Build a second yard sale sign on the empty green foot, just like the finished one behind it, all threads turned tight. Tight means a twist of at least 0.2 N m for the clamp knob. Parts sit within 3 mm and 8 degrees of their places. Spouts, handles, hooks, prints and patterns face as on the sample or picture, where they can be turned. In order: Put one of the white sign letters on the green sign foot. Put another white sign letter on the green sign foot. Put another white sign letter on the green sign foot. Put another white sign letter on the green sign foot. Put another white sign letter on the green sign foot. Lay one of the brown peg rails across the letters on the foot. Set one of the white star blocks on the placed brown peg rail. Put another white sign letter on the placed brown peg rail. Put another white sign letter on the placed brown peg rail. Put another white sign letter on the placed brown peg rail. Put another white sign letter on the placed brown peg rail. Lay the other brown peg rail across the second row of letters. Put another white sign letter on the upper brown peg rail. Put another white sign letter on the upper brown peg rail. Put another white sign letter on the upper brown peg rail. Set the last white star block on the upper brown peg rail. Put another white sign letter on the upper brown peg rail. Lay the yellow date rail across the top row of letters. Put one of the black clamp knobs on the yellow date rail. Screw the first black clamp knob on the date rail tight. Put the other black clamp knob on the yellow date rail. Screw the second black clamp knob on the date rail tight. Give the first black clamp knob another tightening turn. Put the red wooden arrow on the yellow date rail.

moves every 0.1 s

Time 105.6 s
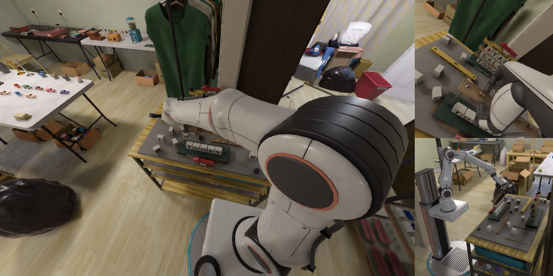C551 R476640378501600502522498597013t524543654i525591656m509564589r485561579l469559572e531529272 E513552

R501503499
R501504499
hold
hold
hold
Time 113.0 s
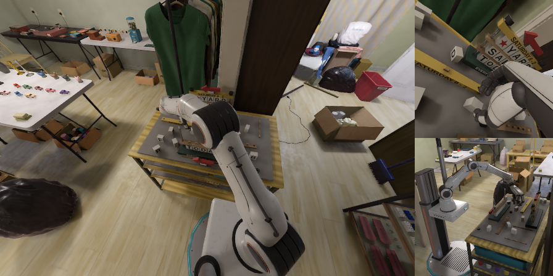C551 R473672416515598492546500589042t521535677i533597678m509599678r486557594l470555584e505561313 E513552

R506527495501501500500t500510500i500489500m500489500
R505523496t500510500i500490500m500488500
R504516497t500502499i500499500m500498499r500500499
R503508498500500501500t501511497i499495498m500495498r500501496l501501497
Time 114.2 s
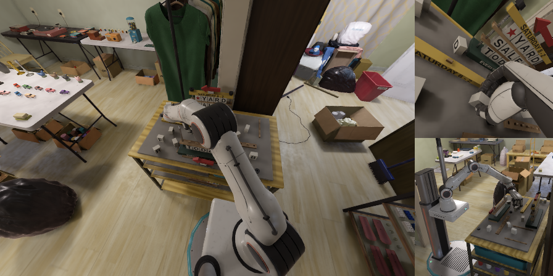C551 R475681415515599493546500589021t522545675i533588677m508588677r486558584l470558575e504564315 E513552

Rr499501496l500501497
hold
hold
R501489499500501500500r500502498
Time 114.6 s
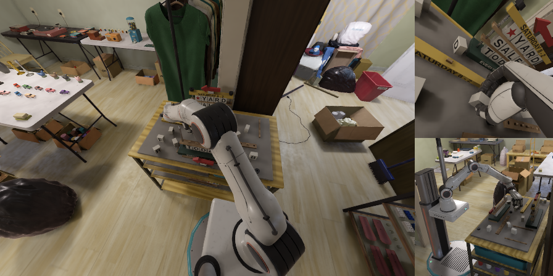C552 R475681414515599492547500588021t522545675i533588677m508588677r486559581l469559573e504564315 E513552

R502478498500503500500
R505465495500508500500
R508458492500513499500
R509458491500516499500
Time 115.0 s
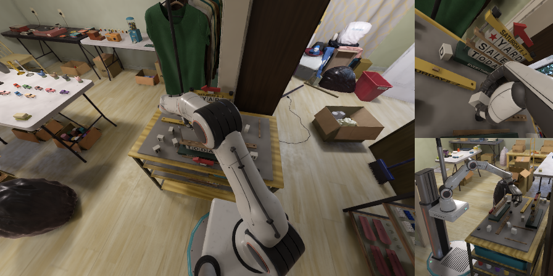C551 R477666412513599491559499581021t522545675i533588677m508588677r486560580l469559573e506559311 E513552

R510465490499518499500
R511470490499519499500
R511475490499519499500
R511479489499519499500
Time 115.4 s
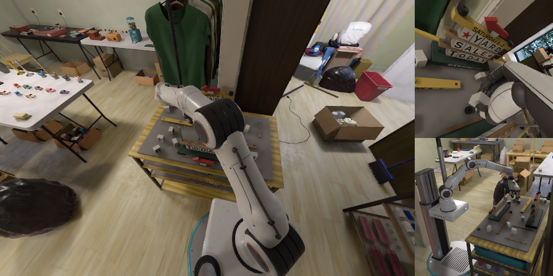C551 R481653408510599488580499561021t522545675i533588677m508588677r486560580l469559573e507558311 E513552

R511483489499519499500
R511486489499519499500
R511488489499519499500
R511491489499518499500
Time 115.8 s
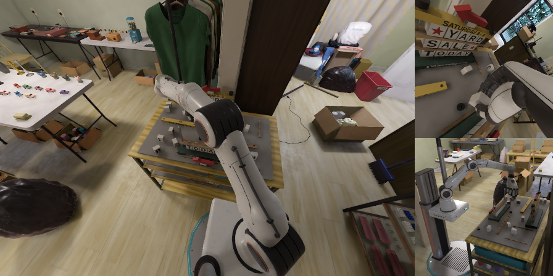C551 R485648403506599485593499536021t522545675i533588677m508588677r486560580l469559573e507559312 E513552

R512493488499519499500
R512494488499519499500
R512495489500519500500
R511497489499519500500t501523493m500489495r499501499l500500499
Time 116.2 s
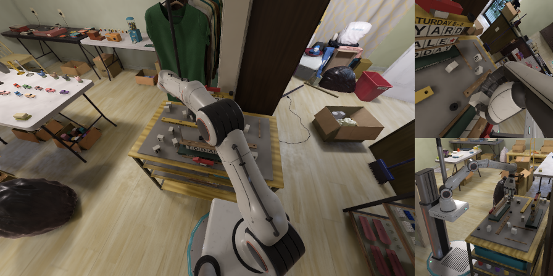C551 R489645399501599484600500508021t522545675i533588677m508588677r486560580l469559573e508561314 E513552

R511498488499519499500
R512499488499519499500
R512498488499519500500
R512499488499519500500
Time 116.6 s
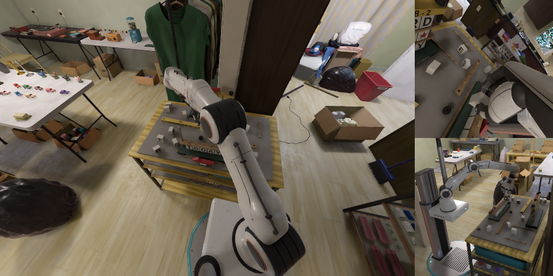C551 R493645394497599484598500479021t521545676i533588677m509588677r485561579l469559572e510562317 E513552

R511499489499518499500
R511499488499518499500
R511500488499519500500
R511500488500519500500
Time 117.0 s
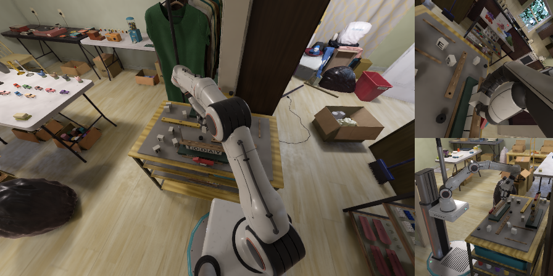C551 R497645390493599485590499455021t521545676i533588677m509588677r485561579l469559572e514563319 E513552

R511499488500518500500
R511499487499518500500
R511499488499518500500
R511500488499519500500
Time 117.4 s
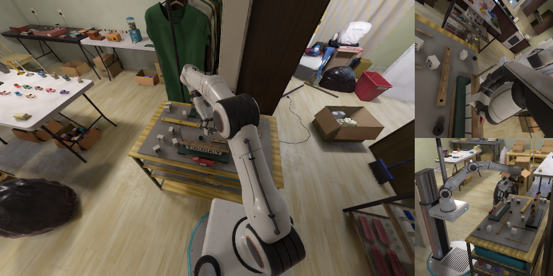C552 R502645385489599488571499430021t521545676i533588677m509588677r485561579l469559572e519560319 E513552

R510499488499519500500
R510499488500518500500
R511500488500518500500
R511500487499519501500
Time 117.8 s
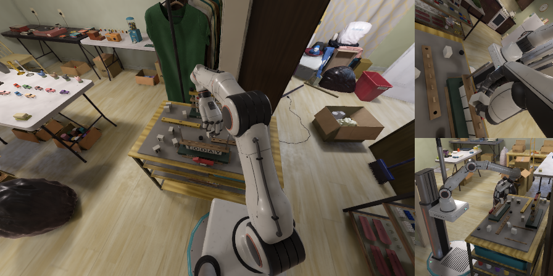C551 R505645381486599491552499414021t521545676i533588677m509588677r485561579l469559572e524557318 E513552

R511500488499519501500
R511500488500518500500
R511501488500518500500
R511501488500519501500
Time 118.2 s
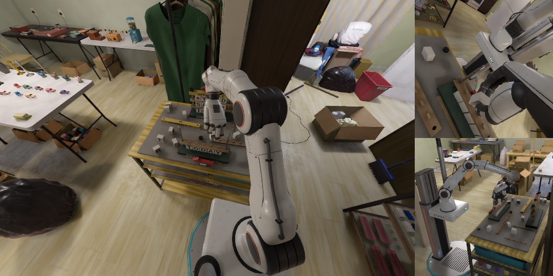C551 R510646376484599495521499402021t521545676i533588677m509588677r485561579l469559572e530552315 E513552

R512502488500519501500
R512502488500518500500
R512504488500518500500
R511505488500517501500
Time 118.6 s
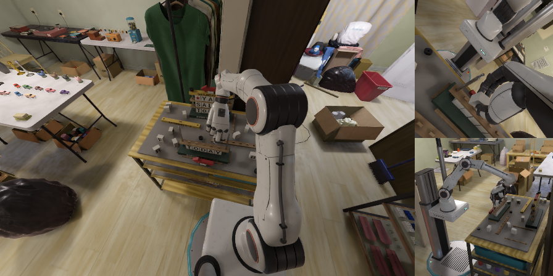C551 R515648372483599500493499400021t521545676i533588677m509588677r485561579l469559572e536547311 E513552

R511507489500516501500
R509510491500513501500
R506510494500508501500
R504506496
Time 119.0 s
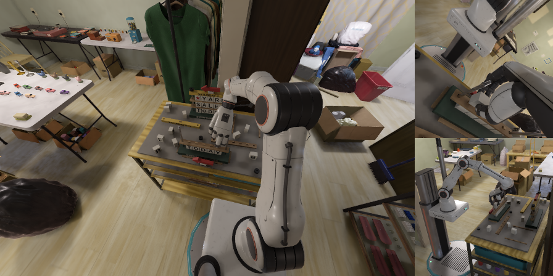C551 R517653369482598503477499403021t521545676i533588677m509588677r485561579l469559572e540545308 E513552

R502501498500501500500
hold
hold
R500500497501501500500
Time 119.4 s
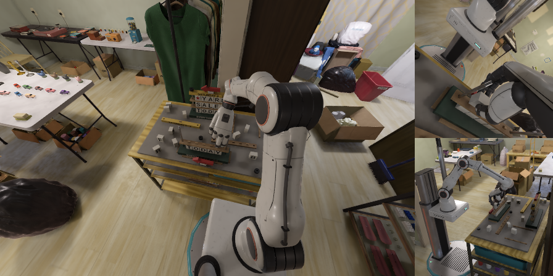C551 R518653369482598503476499403021t521545676i533588677m509588677r485561579l469559572e540545308 E513552

R500503497502502499500
R501508497t503523493i499489497m499488495
R501512498
R501511499
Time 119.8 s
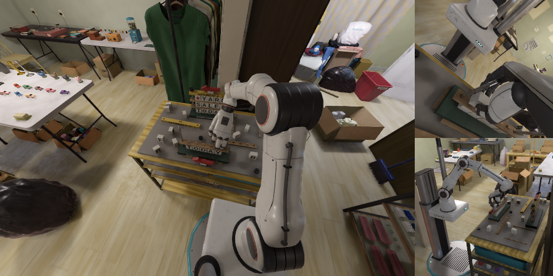C551 R518657368484599505474500403021t522545676i534588678m509588677r485561579l469559572e540545308 E513552

R501508499
R501507498
R500507498
hold
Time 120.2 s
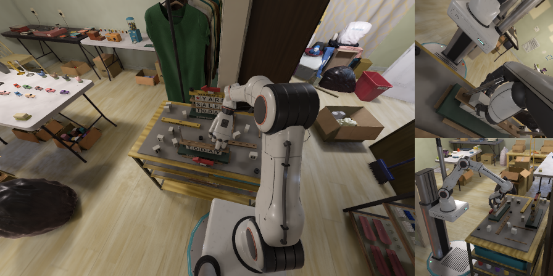C551 R518661368483599505474500403021t522545676i534588678m509588677r485561579l469559572e540546310 E513552

R501500499
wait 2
Rt501511497i499494498m500494498
R501499499t501500500i500499500m500499500
Rt500499500i500501500m500501500
R500498499t500499500i500502500m500502500
Rt500499500i500503500m500503500
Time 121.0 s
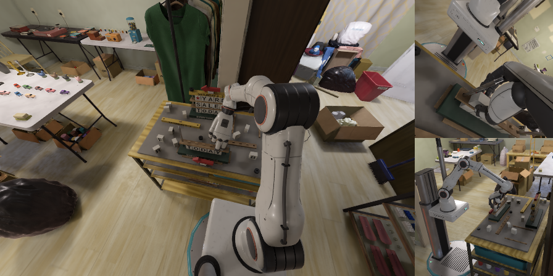C551 R518660368483598505475501403025t522543676i534589678m509589677r485561579l469559572e540546310 E513552

Rt500498500i500503500m500503500
R501499499t500495500i500505500m500504500r500498505l501498505
Rl500498504
Rr500497510l501497508
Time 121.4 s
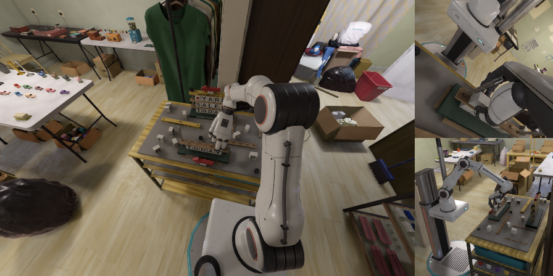C551 R518660368483598505475501403032t522540676i534593678m509594677r485560581l469558574e540546310 E513552

Rl501499504
R501494498t500494500i500506500m500506500r500500505
R501486498t500489500i500511500m500512500r500500503l501500502
R501473499t500486500i500514500m500514500r500500503l501500502
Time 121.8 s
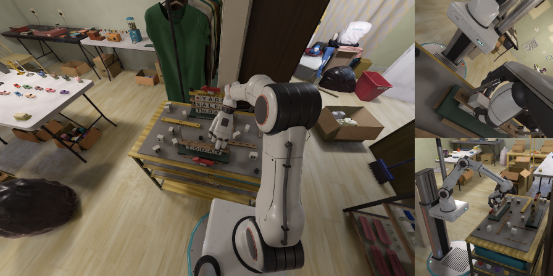C551 R518658368483598505475501403045t522533676i534600678m509600677r486558590l469556580e540545308 E513552

R501461499500499500500r500500503l501500502
R503452499500497500500r500500503l500500502
R504451499499495499500l500500503
R507452501499491498500r500499501
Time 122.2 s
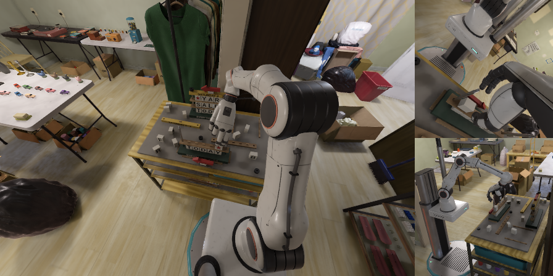C551 R519639368483598505478501402065t522524676i534610678m509610677r486558593l469556583e541540302 E513552

R511455503500487498500
R515467507500484498500
R519480511500483497500
R522493516500483497500
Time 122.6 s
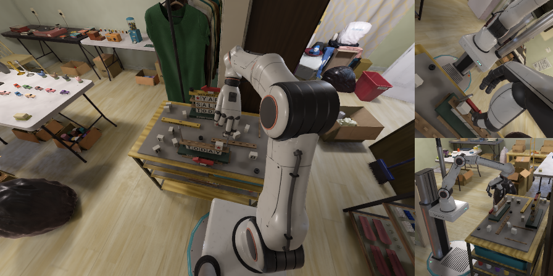C551 R524624370484599503498502400065t522523676i534610678m509610677r486557594l469556584e540540302 E513552

R525501520500482497500
R527507523500482497500
R528512525501482497500
R528516527501482497500
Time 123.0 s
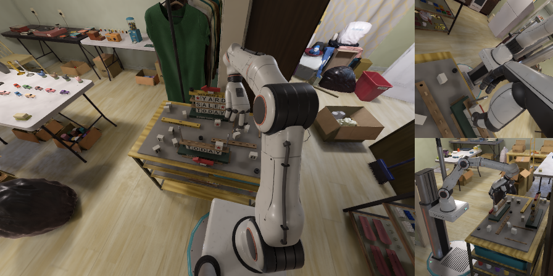C551 R536626381488599499528503404065t522523676i534610678m509610677r486557594l469556584e539547311 E513552

R527518528501482497500
R528520528502482497500
R527520528502482497500
R526522528502482497500
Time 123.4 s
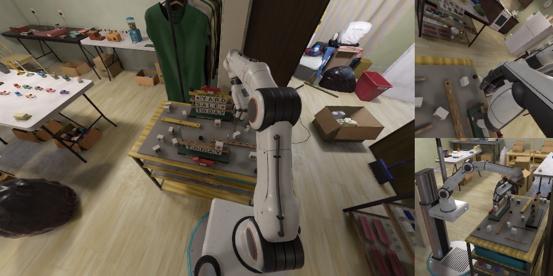C551 R547634393491600497552502415065t522523676i534610678m509610677r486557594l469556584e540555319 E513552

R526524528502482497500
R526525528503482497500
R527526529503482497500
R526527529503482498500
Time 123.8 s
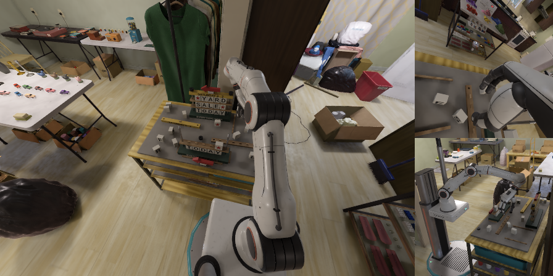C552 R558645406496600497573501432065t522523676i534610678m509610677r486557594l469556584e540562326 E513552

R527530530503482498500
R525532528503483498500
R522534524503485498500
R517531518503489498500
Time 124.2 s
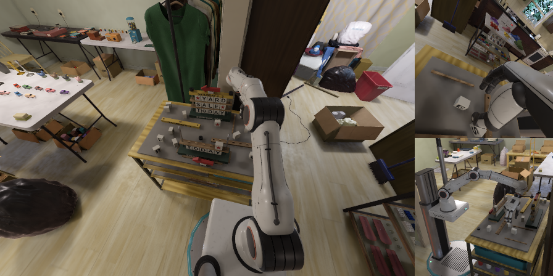C552 R569659418499600498588500452065t522523676i534610678m509610677r486557594l469556584e542570331 E513552

R510525510503494499500
R504515504
R502507500
R501501499501499499500
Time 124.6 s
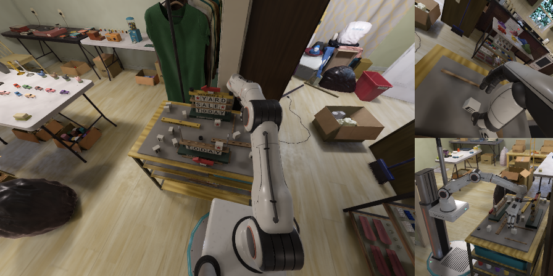C552 R572666421499600499590500457065t522523676i534610678m509610677r486557594l469556584e543573333 E513552

hold
hold
hold
hold
R501500499
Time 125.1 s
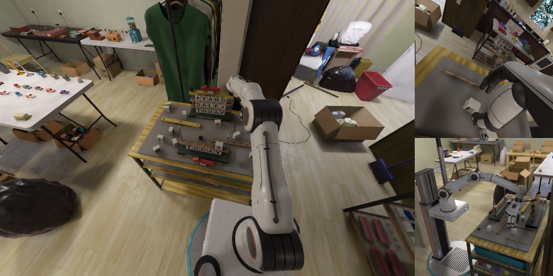C552 R572667421500600500591500457065t522523676i534610678m509610677r486557594l469556584e542573332 E513552

hold
R501500499
hold
hold
R500506498t500502500i500497500m500498500
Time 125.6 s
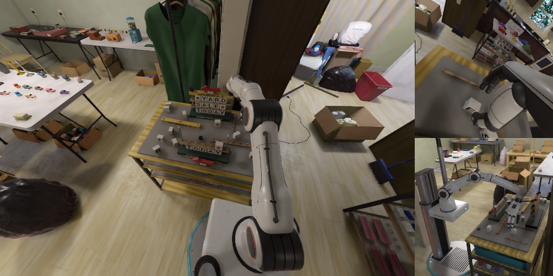C552 R572667422500600500590500457065t522523676i534610678m509610677r486557594l469556584e542573332 E513552

R500515497501501500500t500508500i500492500m500493500
R500524497t500512500i500488500m500489500
R500527498i500488500m500489500
R500525498t500509500i500488500m500489500
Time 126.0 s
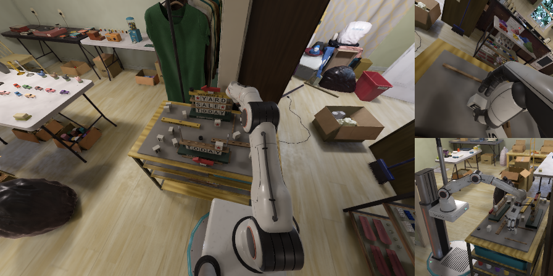C552 R572678421500600500590500457042t522534676i534597678m509598677r486557594l469556584e542576334 E513552

R501518498t499508500i500488500m500489500
R501508499t499508500i500490500m500489500
Rt500509500i500495500m500496500
Rt500508500i500497500m500496500
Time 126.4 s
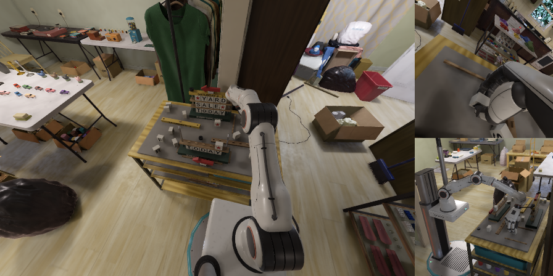C552 R572682421500600501590500457024t521542677i534587678m509589678r486557594l469556584e542578335 E513552

Rt501506498i499496499m500497499r500500499l501500499
Rt502515495i498490497m499491496r500500496l501501496
Rt502523492i497486495m499487494
Rm499489495r500500496l501501496
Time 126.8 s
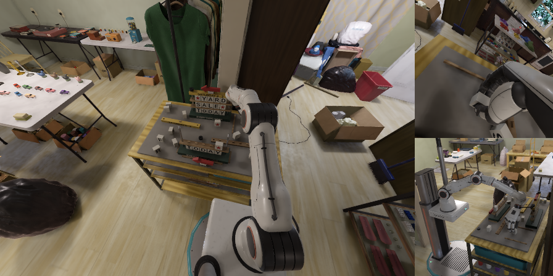C552 R572682421500600501590500457021t521543676i533586678m509587677r486557590l470557581e542578335 E513552

Rt502525492i498485495m500487495r500500496l501501497
Rr500501496l501501497
Rr500501496l500501497
Rr500501496l500501497
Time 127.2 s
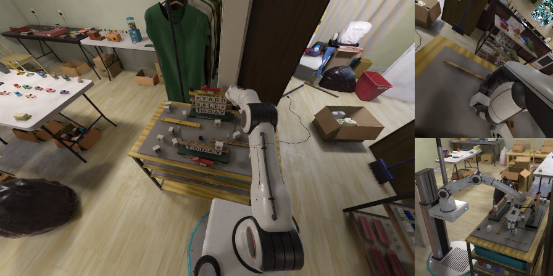C552 R572682421500600501590500457021t521543676i534585678m510586677r486557586l470558577e542578335 E513552

R500497498
R499489498500499500500r500501496l500501497
R496479496500497500500
R489469491500492500500
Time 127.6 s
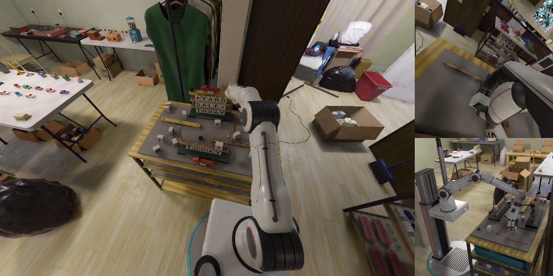C552 R570676420500600501592500460021t521543676i534585678m510586677r486558581l469559574e542575333 E513552

R481463485500487500500i497487496r499502498l500500498
R477464482500483500500
R475470481500482500500
R475475481499482500500
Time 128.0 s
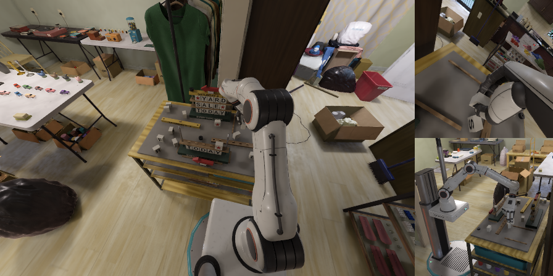C551 R560662413500600501599500485021t521543676i534585678m510586677r486560580l469559572e538556321 E513552

R476478481499482500500
R476480481500482500500
R476482481500482500500
R476483481499482501500
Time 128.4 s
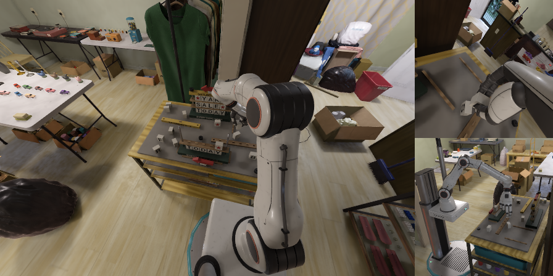C551 R550655406501600501600499510021t521543676i534585678m510586677r485560580l469559572e535544307 E513552

R477485482499482501500
R477486482500482500500
R476486481500481500500
R476487481500481501500
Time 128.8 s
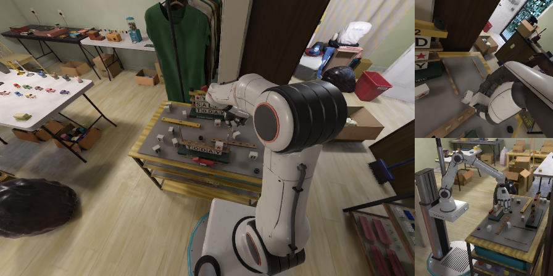C551 R540649398501600501593499538021t521543676i534585678m510586677r485560580l469559572e534536293 E513552

R477488482500482501500
R477489482500482501500
R477490482499482501500
R477490482499482501500
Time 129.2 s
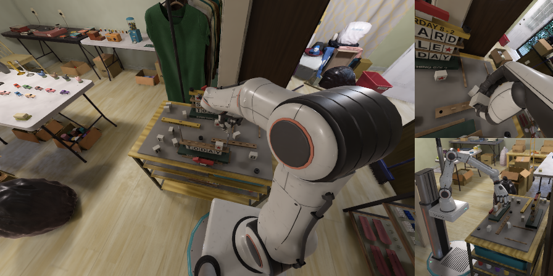C551 R529645390501600501578499562021t521543676i534585678m510586677r485560580l469559572e536531281 E513552

R477491482500482501500
R477493481500482501500
R477495481500481501500
R477496481500481501500
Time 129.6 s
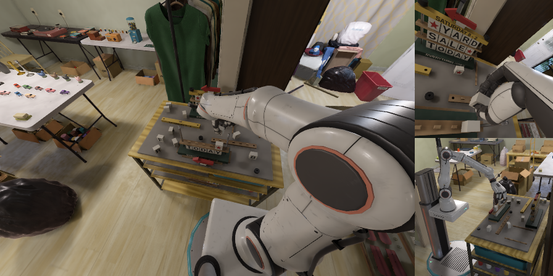C551 R517642382501600501555499584021t521543676i534585678m510586677r485560580l469559572e539528270 E513552

R477498480500481501500
R478501480500482501500
R479505481500484502500
R484509485500488502500
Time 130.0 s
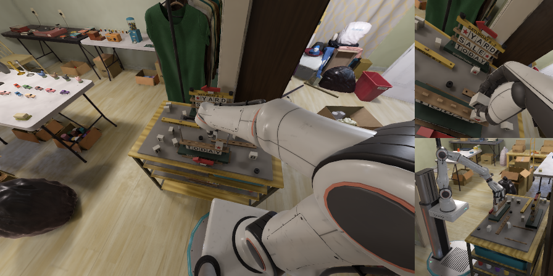C551 R508643374500600501533499594021t521543676i534585678m510586677r485560580l469559572e542527262 E513552

R491511491500492501500
R496507496
hold
hold
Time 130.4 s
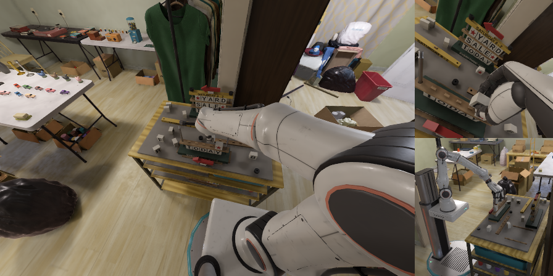C551 R505646372500600501526499596021t521543676i534585678m510586677r485560580l469559572e542527261 E513552

R502499499500500501500
hold
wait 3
R501499500
R501499501
